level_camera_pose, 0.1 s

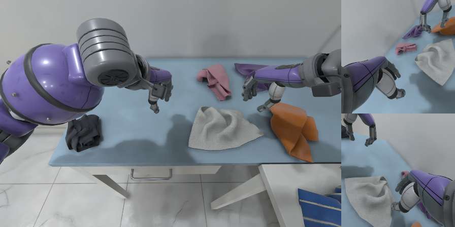R 240 303 282, 0 100 1, -47 0 88, 32, tips 15 23 124, 21 70 125, 4 70 125, -13 70 121. L -28 303 278, 0 100 1, -45 1 -89, 36, tips 15 -22 125, 20 -72 125, 4 -74 125, -13 -73 122. Base. Head 0 52. Camera 1263, 0 78 62, 100 0 0
R560576320500600501453500588032t500500500i500500500m500500500r500500500 L493576320500600501455501411036t500500500i500500500m500500500r500500500 B500500500 E500500

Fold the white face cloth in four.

R567579318499600502455498589032 L504579314501600502460502408031t500496499i500505500m500503500r500503500
